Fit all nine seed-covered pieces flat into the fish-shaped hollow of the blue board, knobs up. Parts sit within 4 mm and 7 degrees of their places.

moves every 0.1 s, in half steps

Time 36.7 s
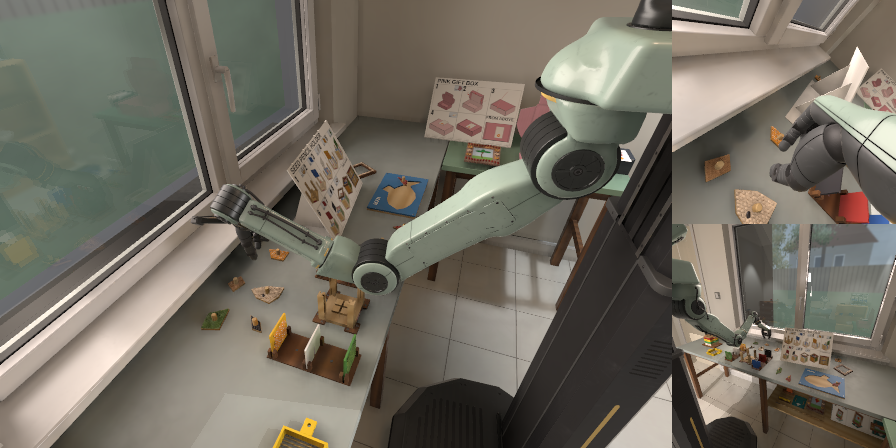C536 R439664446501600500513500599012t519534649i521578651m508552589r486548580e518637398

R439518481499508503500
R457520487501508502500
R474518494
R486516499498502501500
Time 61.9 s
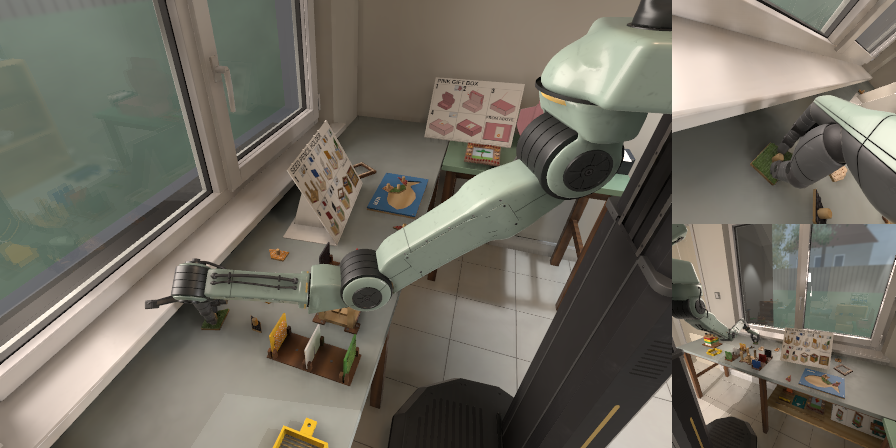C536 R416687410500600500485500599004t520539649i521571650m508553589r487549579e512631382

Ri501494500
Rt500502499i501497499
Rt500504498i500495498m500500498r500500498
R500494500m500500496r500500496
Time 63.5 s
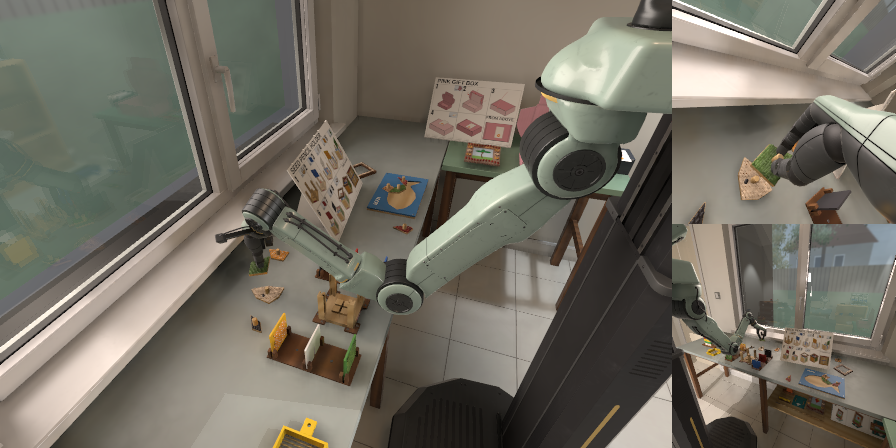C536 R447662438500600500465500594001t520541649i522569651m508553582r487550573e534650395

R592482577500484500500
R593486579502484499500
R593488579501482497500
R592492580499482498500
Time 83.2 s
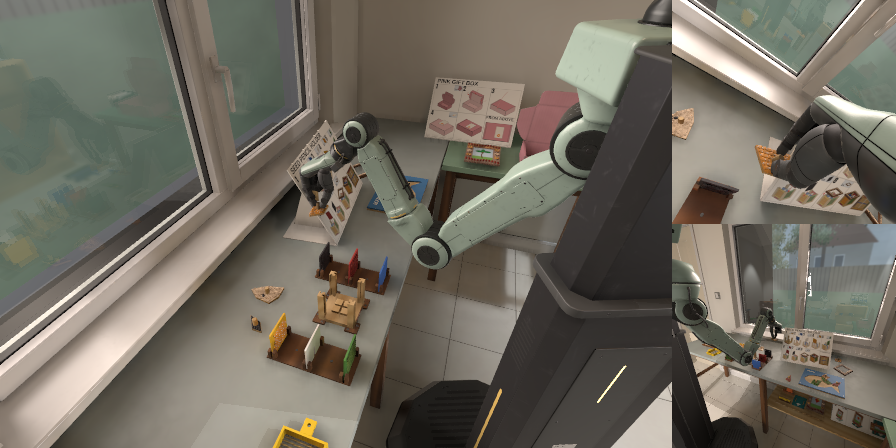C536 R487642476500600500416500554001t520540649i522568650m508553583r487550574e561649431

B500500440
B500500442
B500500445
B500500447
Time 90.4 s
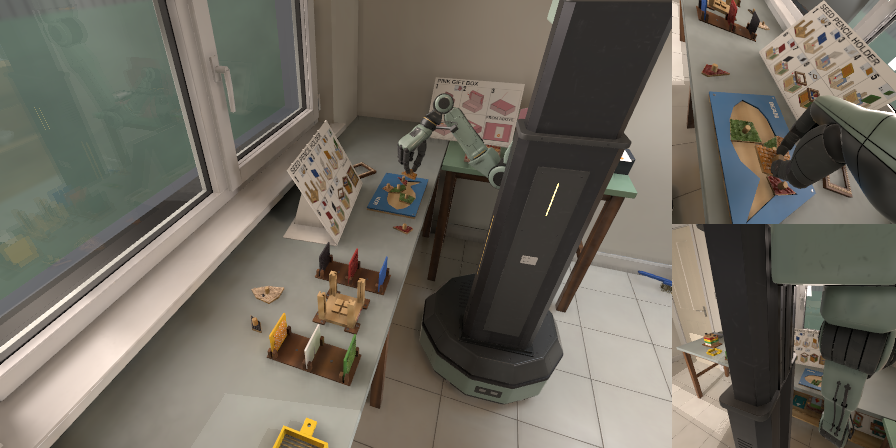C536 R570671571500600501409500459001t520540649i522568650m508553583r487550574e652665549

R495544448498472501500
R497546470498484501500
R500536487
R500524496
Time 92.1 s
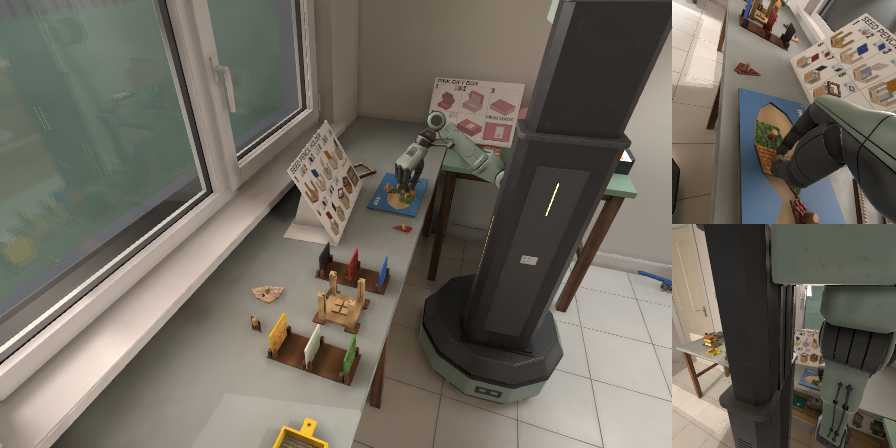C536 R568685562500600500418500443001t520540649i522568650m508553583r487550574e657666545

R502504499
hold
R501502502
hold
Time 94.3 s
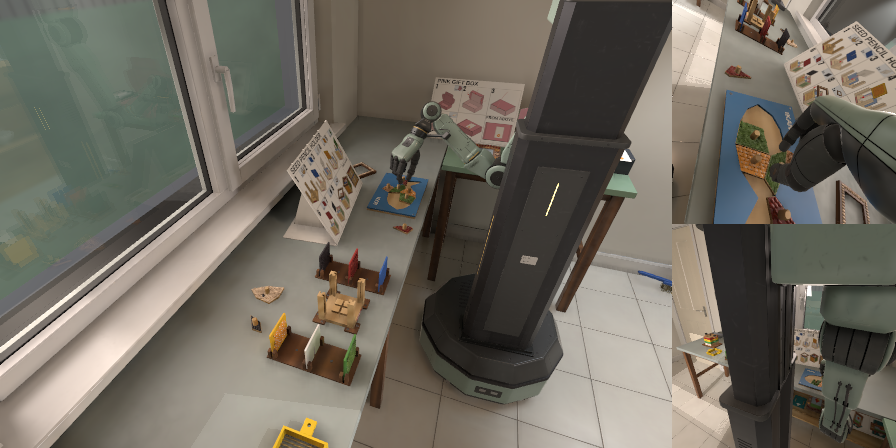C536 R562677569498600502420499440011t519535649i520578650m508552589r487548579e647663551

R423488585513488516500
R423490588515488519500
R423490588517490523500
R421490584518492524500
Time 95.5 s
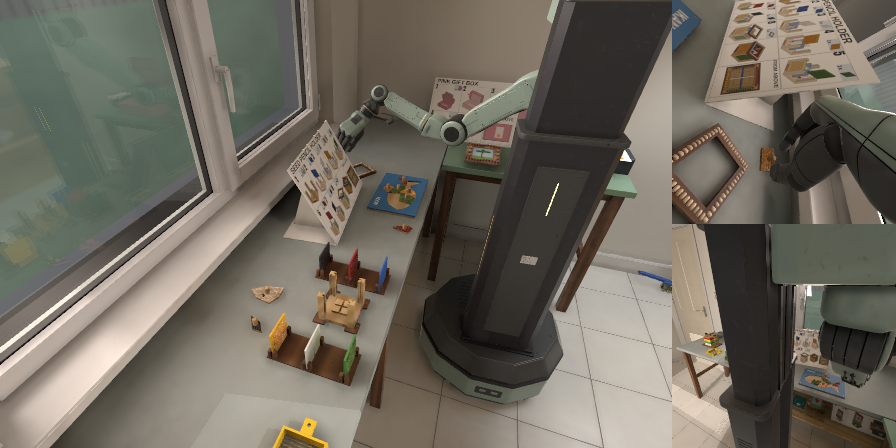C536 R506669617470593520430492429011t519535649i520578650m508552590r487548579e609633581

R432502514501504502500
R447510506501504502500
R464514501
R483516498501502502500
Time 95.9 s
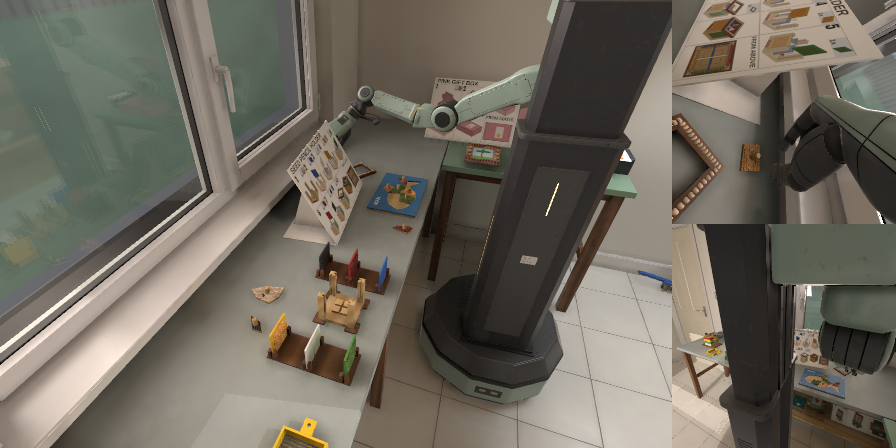C536 R494670619470593520429492430011t519535649i520578650m508552590r487548579e601621584

R494514497501502502500
hold
hold
R500502500
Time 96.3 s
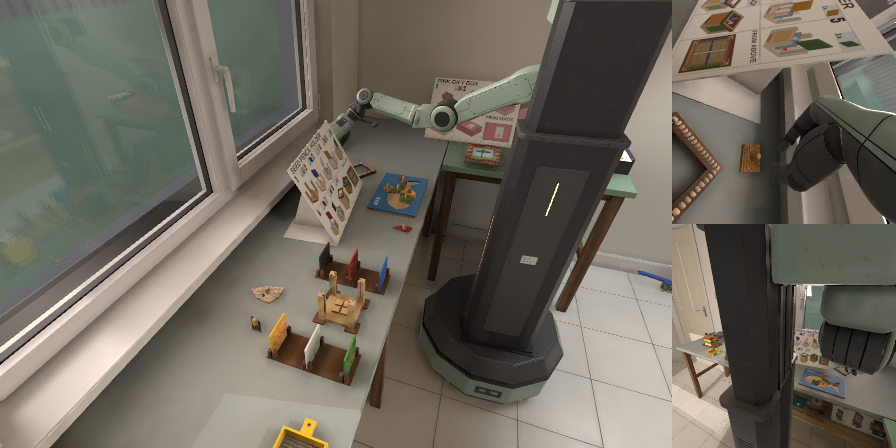C536 R493672619470593521428492431011t519535649i520578650m508552590r487548579e601621583

R495512496
R491524491
R490540490
R490552490
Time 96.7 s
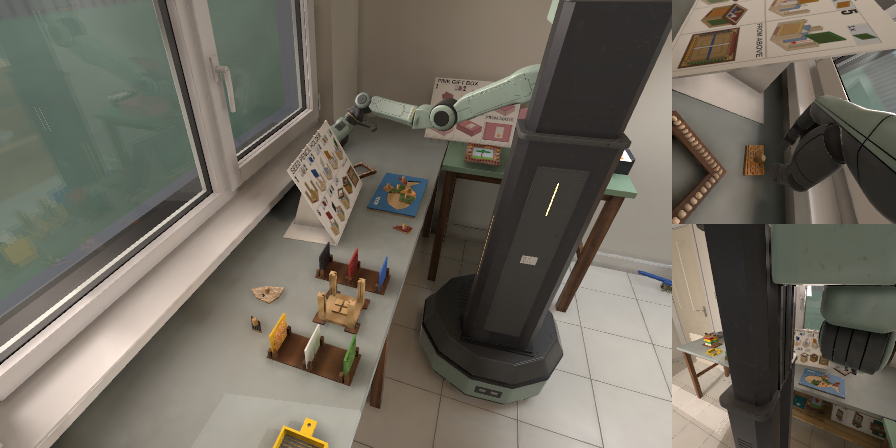C536 R492678617470593521428492431011t519535649i520578650m508552590r487548579e599620583

R493550492
R498536496
R500522500
R500514500
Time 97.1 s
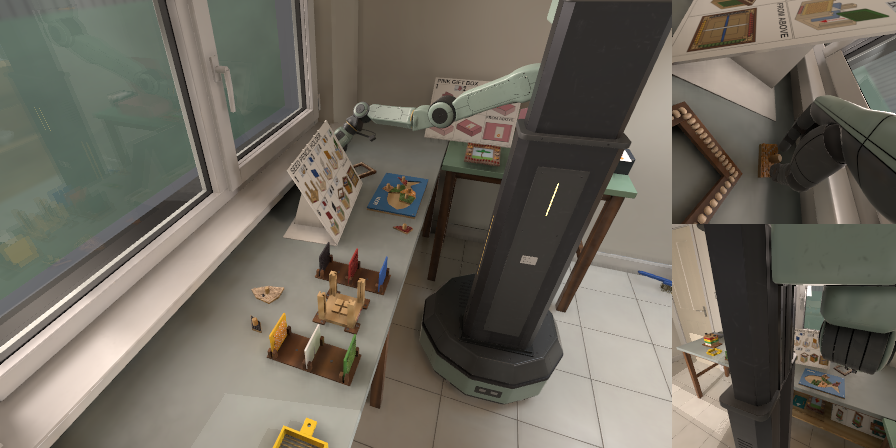C536 R491686616470593521428492431011t519535649i520578650m508552590r487548579e598618583

hold
hold
hold
hold
Rt500503500i500496500
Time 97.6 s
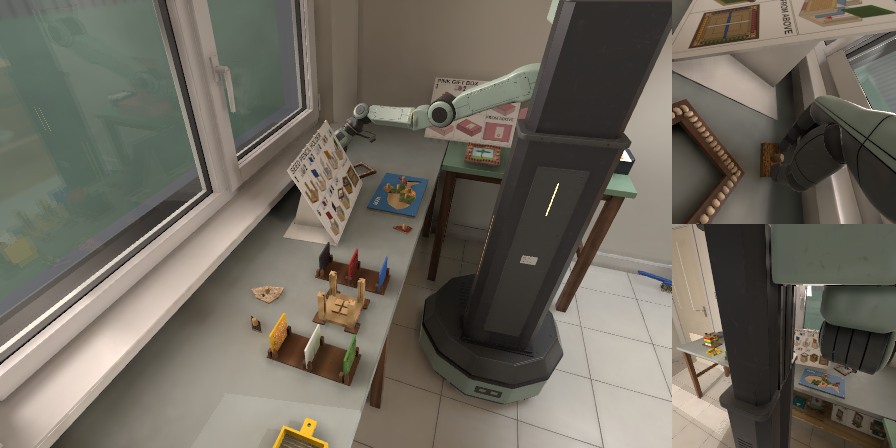C536 R491687617469593521428492431011t519535649i520578650m508552590r487548579e598617583

Rt500505500i500495500
Ri500494500
Rt500504500i501494500
Rt500504500i501494500
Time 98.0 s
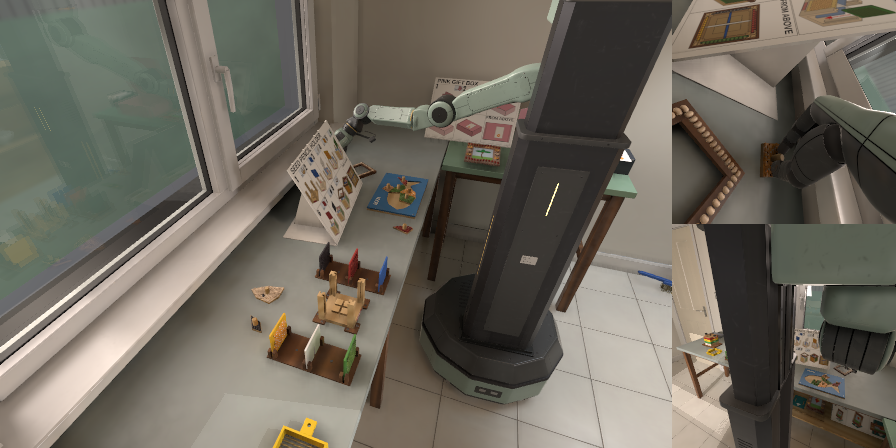C536 R491687616469593521428492431002t519540649i521571651m508552590r487548579e598617583

Rt500504500i501494500
Rt501500500i500498500
Rt501503499i501495498m500500498r500500499
R500496500m500500496r500500497
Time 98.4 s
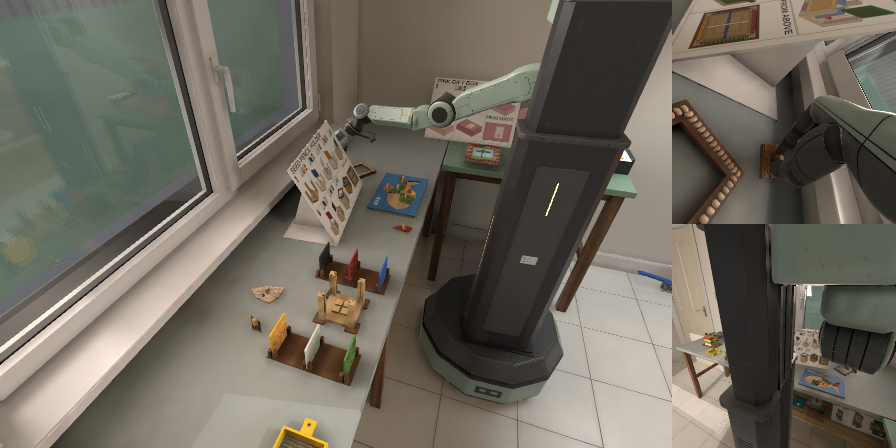C536 R491687616469593521428492431001t520540649i522568650m508552589r487548579e598617583

R500488500t500507499i501494499r500500496
R503474501500502500500t500506499i500495499m500500496
R506460503500506500500m500500497r500501497
R514454508500510500500m500500497
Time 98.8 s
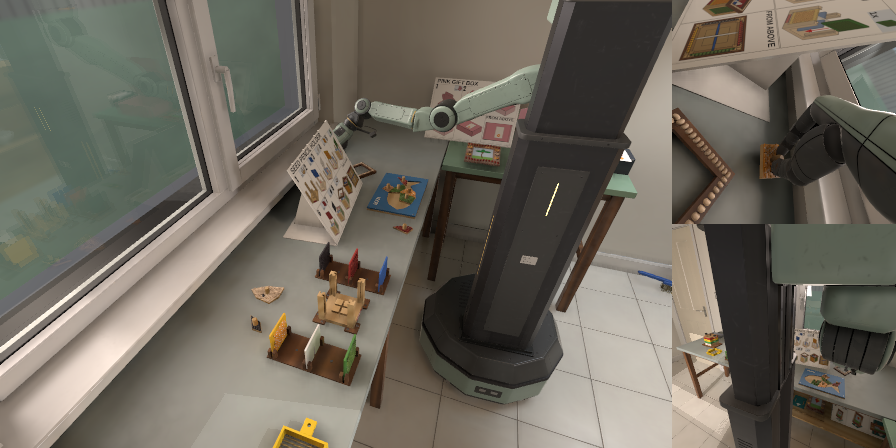C536 R491680617470593522426492433001t519541649i521568651m508552584r487549575e600621582

R521460514500518500500
R527464515500524500500
R536466519500532500500
R546468522500538500500
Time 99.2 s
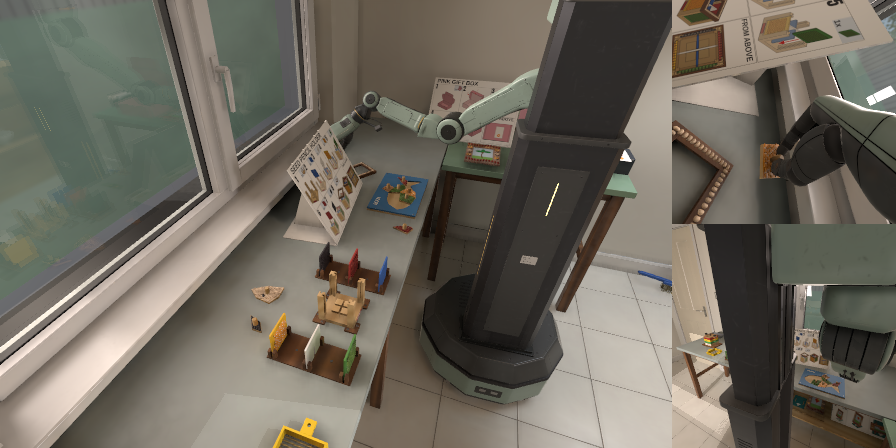C536 R499672621475593528414492450000t519541649i521568651m508552583r487549574e607632579

R556474527500544500500
R559478529500548500500
R560484531502550499500
R562488530501552497500
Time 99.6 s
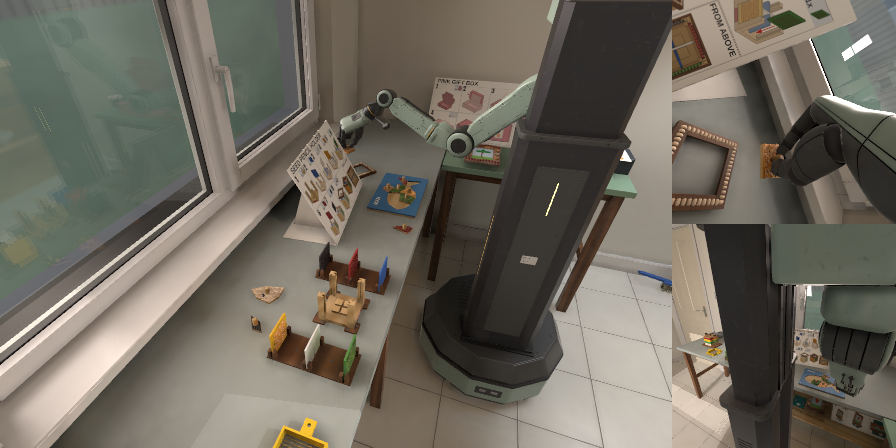C536 R512668628486593535402491484000t519541649i521568651m508552583r487549574e616643573

R564492529501552497500
R566494530502554499500
R568496529502554499500
R568498529501554497500
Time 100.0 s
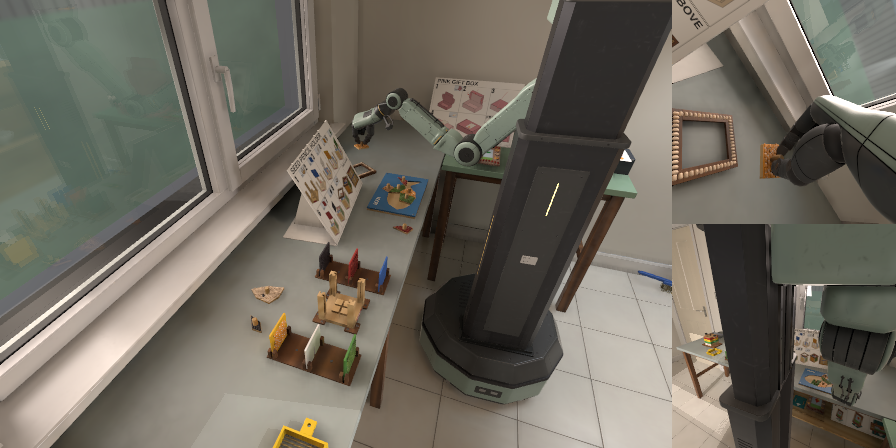C536 R528666634501593537403491524000t519541649i521568651m508552583r487549574e623649568

R568500529501554497500
R568502529501554497500
R570502528501554497500
R572502527501556497500
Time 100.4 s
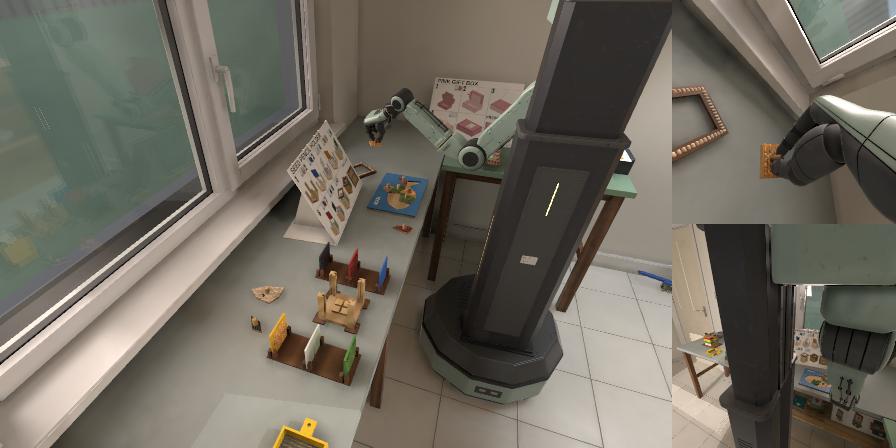C536 R544666640515593533421492561000t519541649i521568651m508552583r487549574e626652565

R572504527501556497500
R572504527501556497500
R573504529501556497500
R574504528500556496500
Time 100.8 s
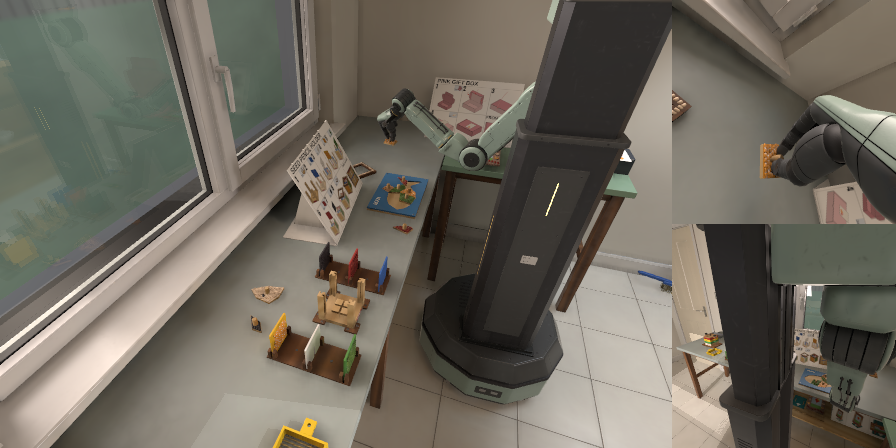C536 R561667646527593523454492588000t519541649i521568651m508552583r487549574e627653565

R573504526500556496500
R573504526501558497500
R571506525501554497500
R565508524500550496500
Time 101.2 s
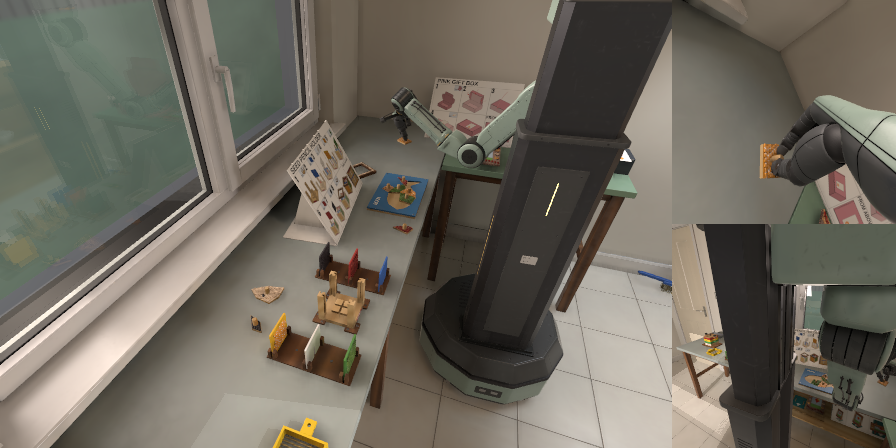C536 R577668651535593510494492599000t519541649i521568651m508552583r487549574e627651568

R554512520498542496500
R541514516499534498500
R526516511501522497500
R514518504501512497500
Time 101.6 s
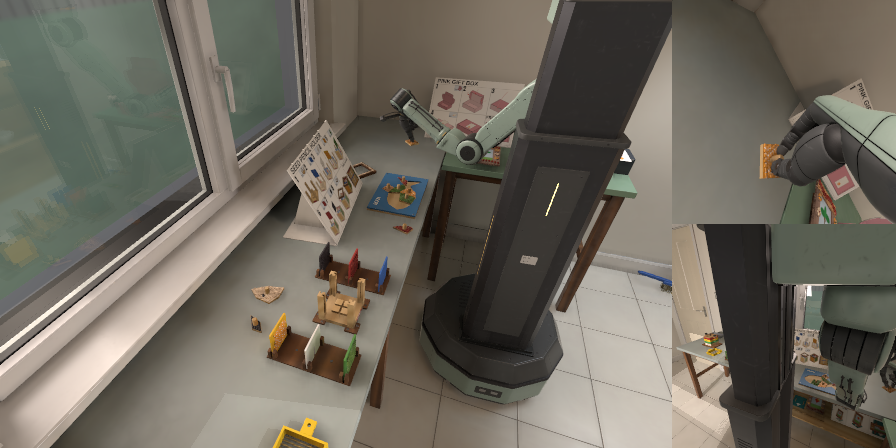C536 R586671653537593502516492598000t519541649i521568651m508552583r487549574e626650571

R505512502
hold
R500502500
hold
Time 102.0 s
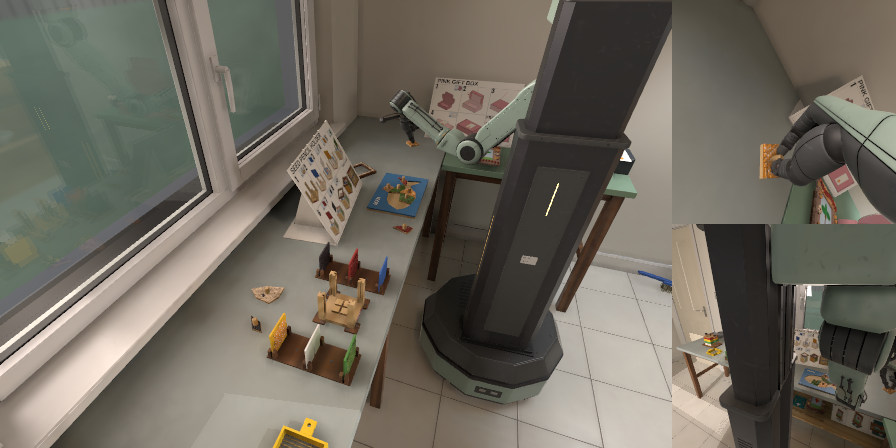C536 R586673653537593501517492598000t519541649i521568651m508552583r487549574e626650572

R499500498
B498500499
B492500499
B485500500
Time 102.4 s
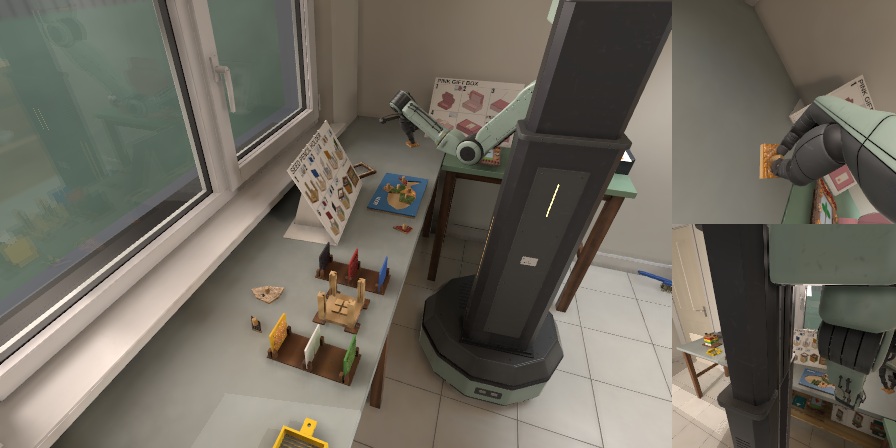C536 R585673651537593501517492598000t519541649i521568651m508552583r487549574e626650570

B477500500
B470500500
B464500500
B459500500
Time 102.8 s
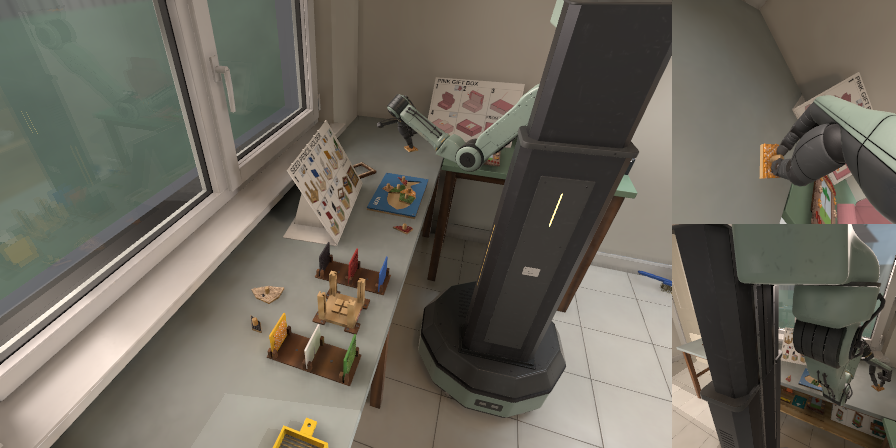C536 R581673638537593501517492598000t519541649i521568651m508552583r487549574e622650558

B453500500
B448500500
B445500500
B442500500
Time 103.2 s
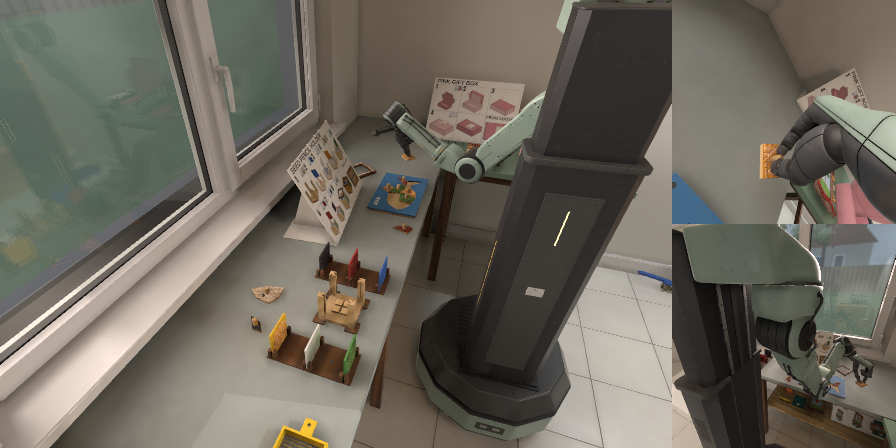C536 R574673615538593501517492598000t519541649i521568651m508552583r487549574e616650537

B439500500
B437500499
B437500499
B438500500
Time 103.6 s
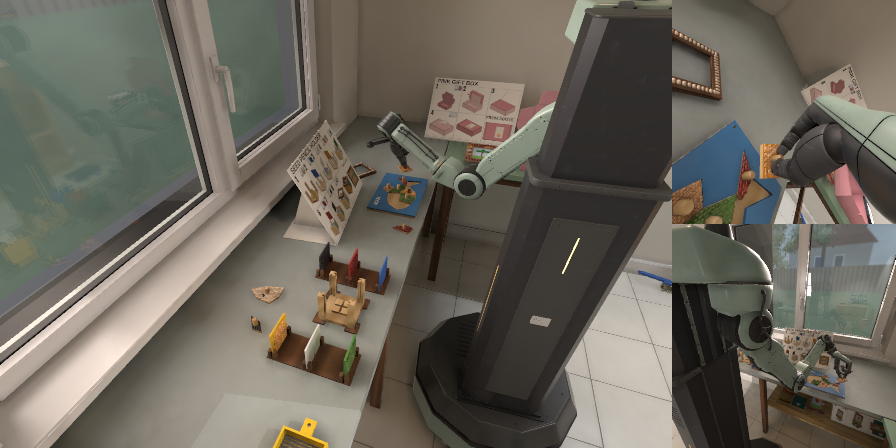C536 R567672589538593501517492598000t519541649i521568651m508552583r487549574e608650510

B439500500
B441500500
B444500500
B447500500
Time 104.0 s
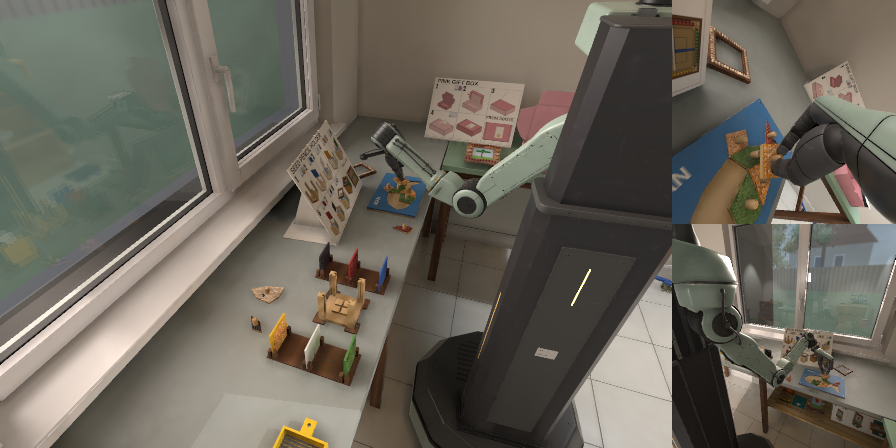C536 R559672564538593501517492598000t519541649i521568651m508552583r487549574e601650485

B452500500
B457500500
B463500500
R501500502498500501500 B469500500
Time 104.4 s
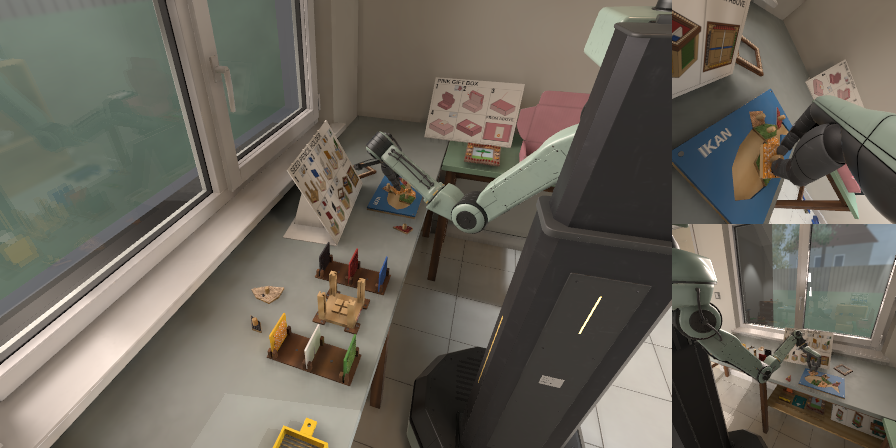C536 R554672546538593501517492598000t519541649i521568651m508552583r487549574e595650466

B476500500
B482500500
B490500500
B496500501
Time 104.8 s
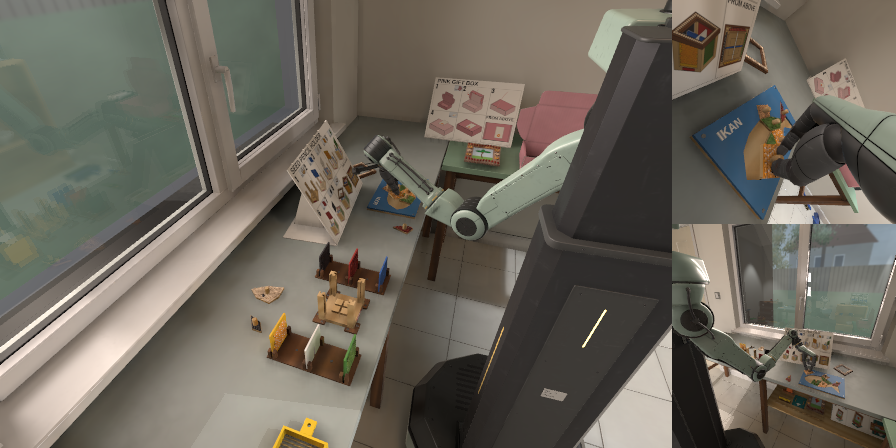C536 R552672540537593501517492598000t519541649i521568651m508552583r487549574e593650459

B500500503
B501500505
R500500500 B500500505
hold
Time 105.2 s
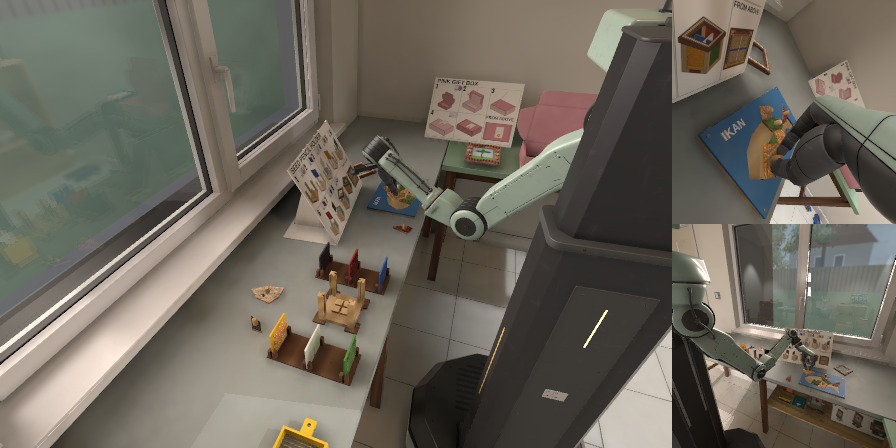C536 R551673539537593501516492598000t519541649i521568651m508552583r487549574e592650458

hold
hold
hold
R498500505500504500500
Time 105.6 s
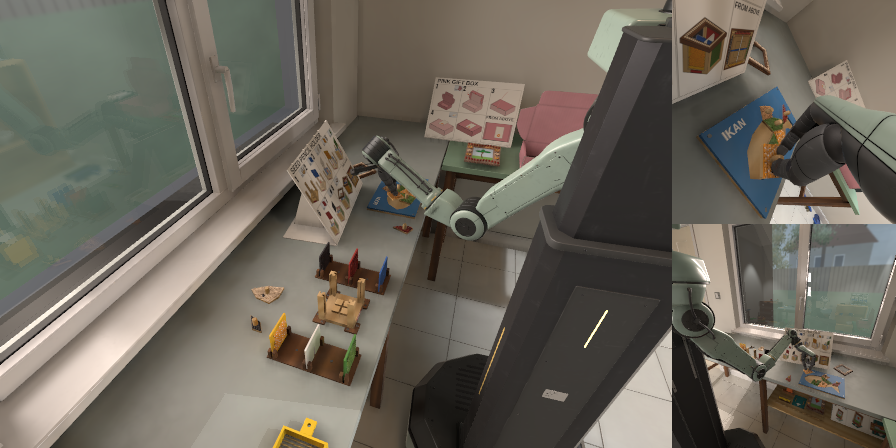C536 R550673540537593501517492598000t519541649i521568651m508552583r487549574e592650458

R500500512500508500500t502506499r500500499
R498502522500516500500
R497504531500524500500
R496506539500532500500
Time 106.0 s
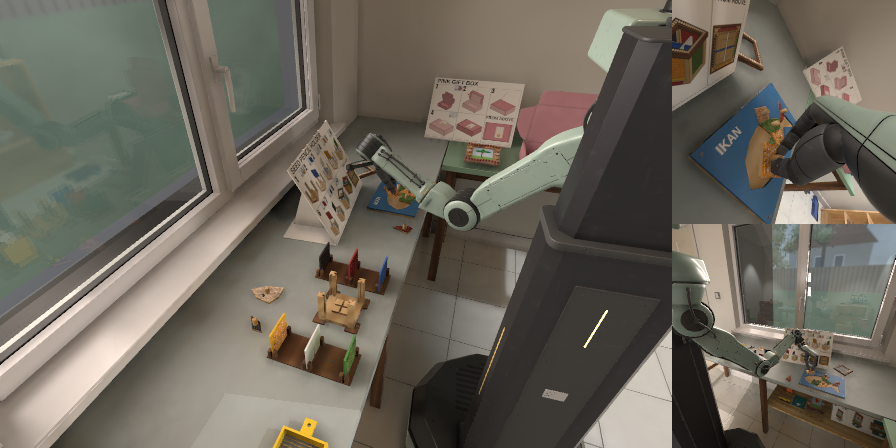C536 R550673545537593495531492595000t520541649i521569651m508552583r487549573e588645463

R498506542500540500500
R501504540500542500500
R505502538500540500500
R508502535501536502500
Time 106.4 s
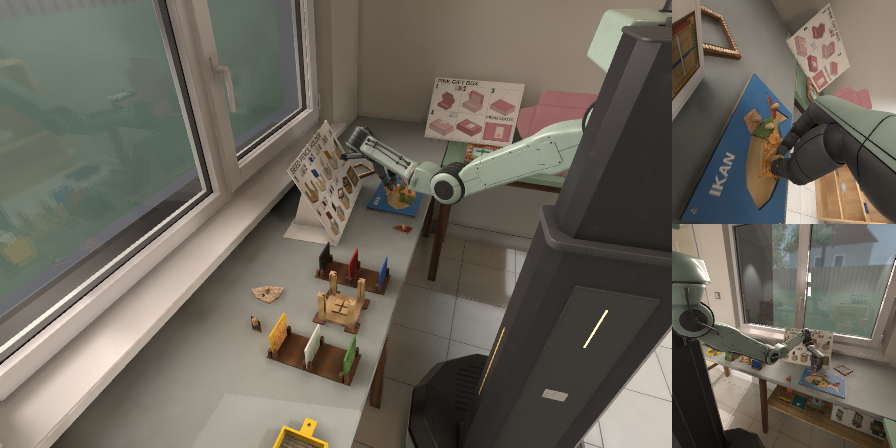C536 R550675553534593484559493580000t520541649i521569651m508552583r487549573e580631475

R511506533503530501500
R513518525500522500500
R510528515500512500500t500506498
R504528507
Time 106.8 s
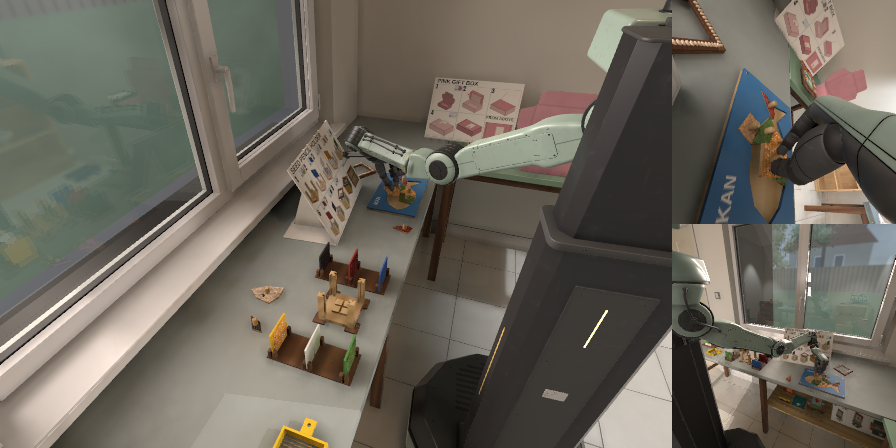C536 R553679557532592479570492571000t520541649i521569651m508552583r487549573e576620484

R499520503
R500510500501500502500
hold
hold
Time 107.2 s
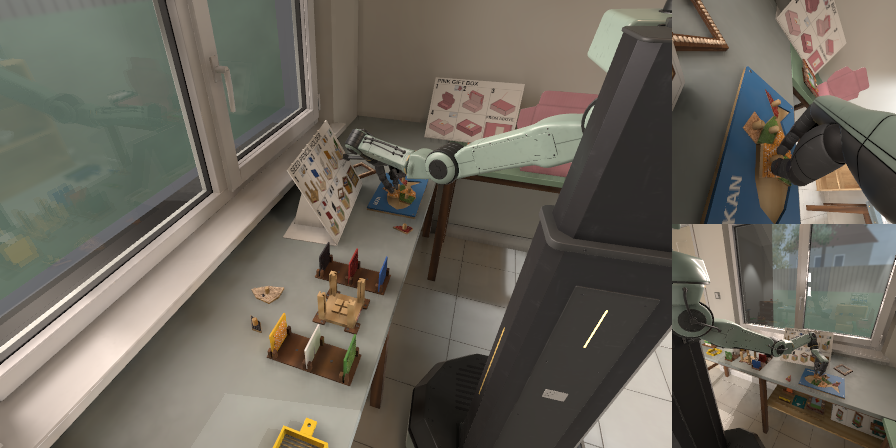C536 R553681558531593479570492571000t520541649i521569651m508552583r487549573e576620484

R500506500500496500500
R502512499500492500500
R502512499
R503506501
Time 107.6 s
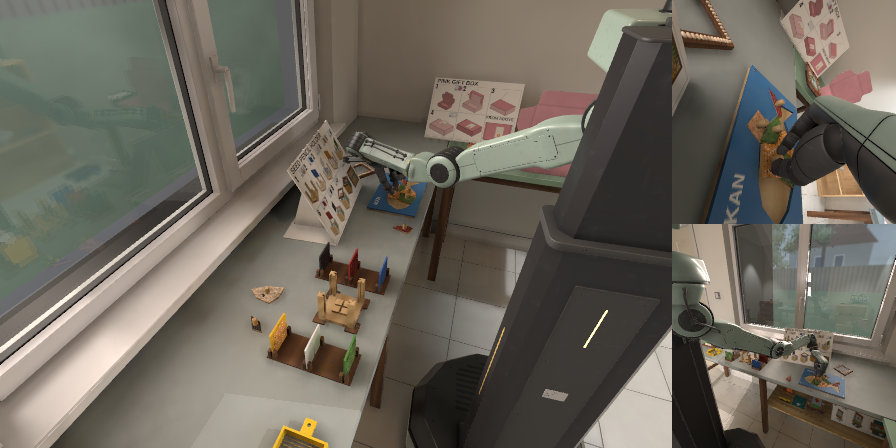C536 R553683558532593480567492574000t520541649i521569651m508552583r487549573e577622483

R503504501
R503504501
R502506499
R502508499
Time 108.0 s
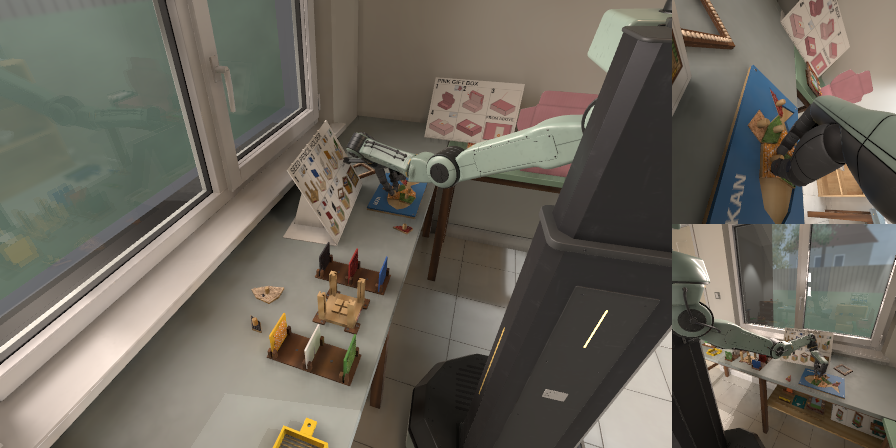C536 R553684558532593481567492573000t520541649i522568651m508552583r487549573e577622483

R500508500
R498506501
hold
R500502500
hold
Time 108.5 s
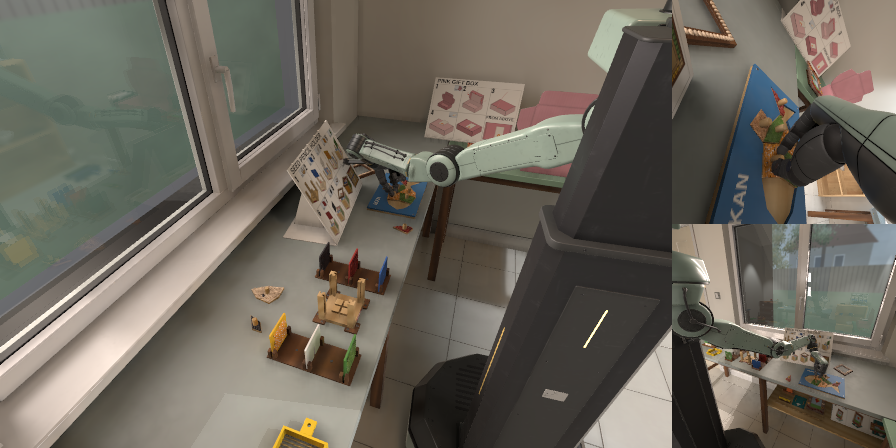C536 R553685558532593480567492573000t519541649i521569651m508552583r487549573e577621483

hold
Rt500503499i500497499
Rt501500500i500500501
Rt500499500i500501500
hold
Rt500498500i500501499
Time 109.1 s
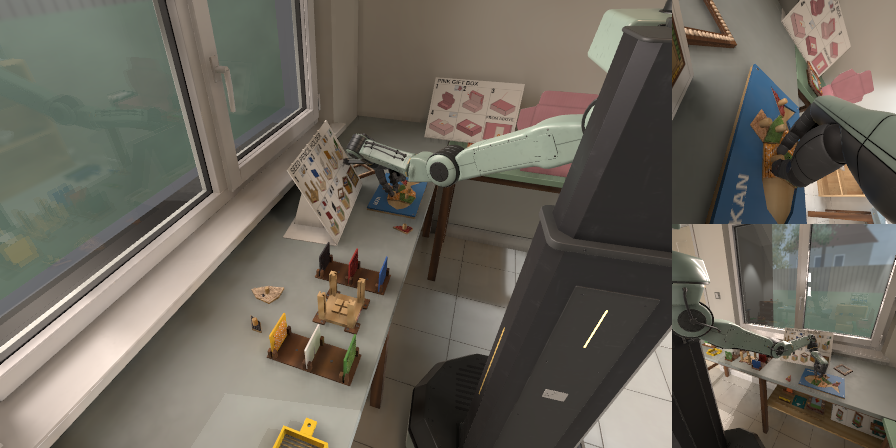C536 R553685558532593480567492573001t519540649i521570651m508552583r487549573e577621483

hold
Rt500494500i499506499
Rt501490500i499509499m500500503r500499503
Rt501489500i499507500r500499505
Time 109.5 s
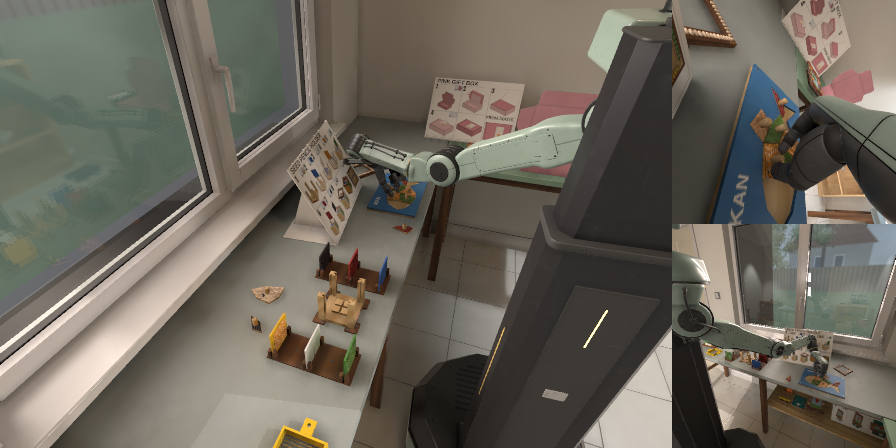C536 R553685558532593480567492573010t518535648i521576650m508552584r487549575e577621483

Rt502491500r500499505
Rt502494500m500500503r500500504
hold
R500496500t502497501m500500503
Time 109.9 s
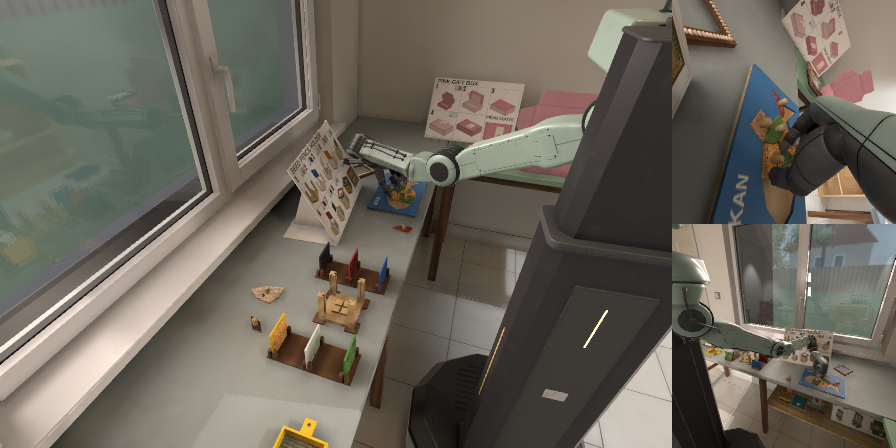C536 R553685558532593480567493573016t519530648i520578651m508552588r487548579e577621483

R500486500t502498501m500500502
R499470498500496500500t501502501
R500452491500490500500t499505500
R500452484501484502500t499506500
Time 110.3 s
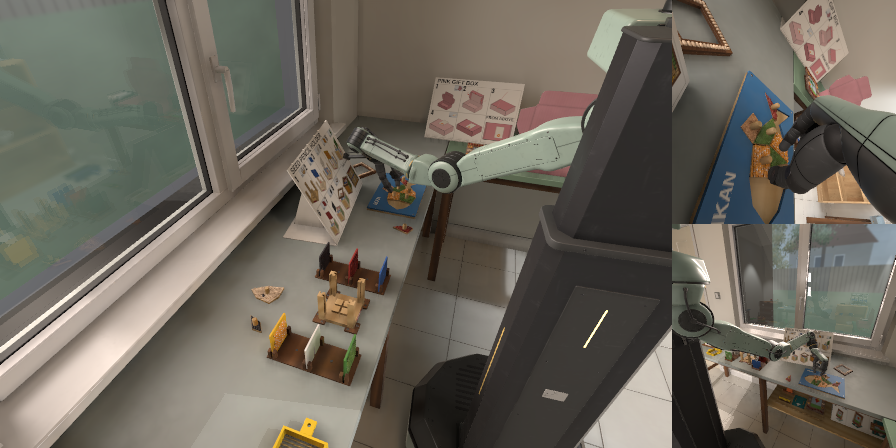C536 R553677557532593482563493577015t520531649i520578651m508552589r487548580e579625481

R502468478502478504500
R504480475502474504500
R503484473502472504500
R503486471500468504500
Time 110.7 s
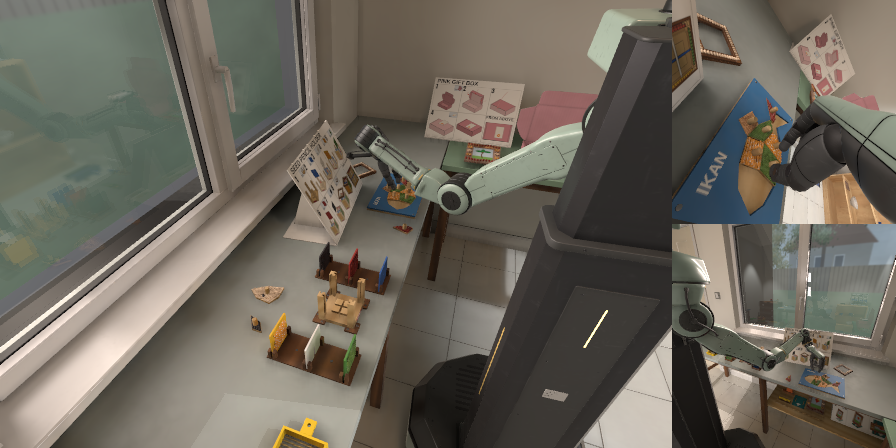C536 R553673552532594491547493588012t520534649i520578651m508552589r487548580e585638472

R503490469501464506500
R504492466502462508500
R506492460501460511500
R507494459499456514500
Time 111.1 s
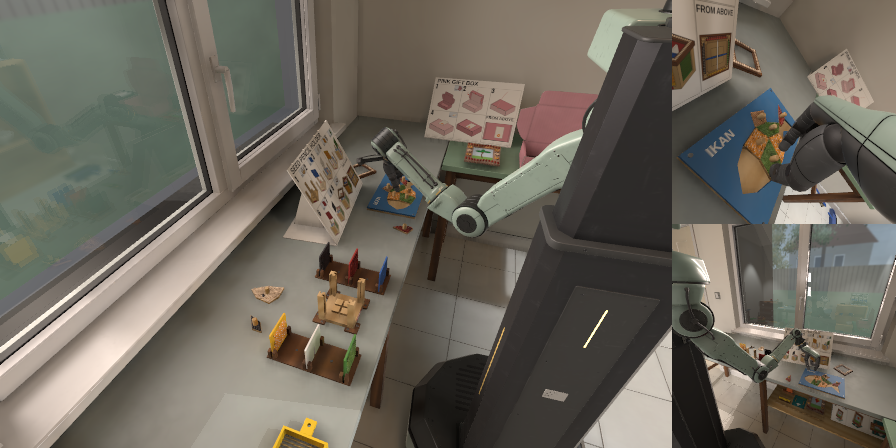C536 R554671544526597501518494598012t520534649i520578651m508552589r487548580e594649462

R507496458497450515500
R506498456495448516500
R507498455495446516500
R507500455493446517500
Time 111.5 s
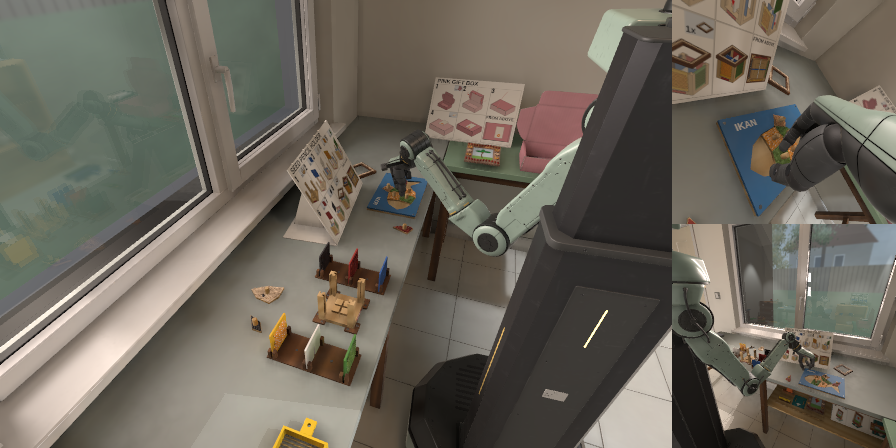C536 R554670534512599506478497597012t520534649i520578651m508552589r487548580e608659452

R506502456490448515500
R506502456491448512500
R504504457490446510500
R504506457490446508500
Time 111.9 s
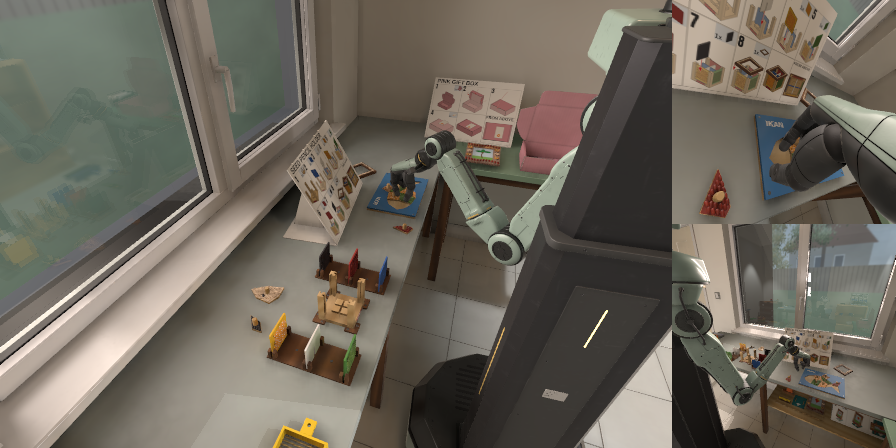C536 R555671524503600503441499581012t520534649i520578651m508552589r487548580e618663446

R504508457492446507500
R504510457495446503500
R504512457496448500500
R502514458496450500500
